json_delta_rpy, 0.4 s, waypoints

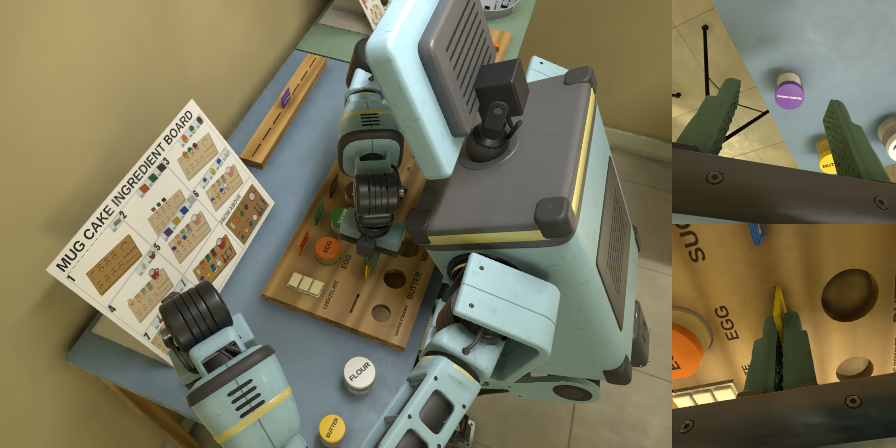R 287 118 65, 0 0 -100, -100 1 0, 2. L 413 447 146, 0 0 -100, -59 -81 0, 64. Base. Camera 143 640 941, 22 -54 -81, -93 -37 -1

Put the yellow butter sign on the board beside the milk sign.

{"right": {"position": {"x": 0.0, "y": 0.1, "z": -10.1}, "grip": 0.00}, "base": {"forward": -0.2, "left": -0.2, "turn_left": 0.0}}
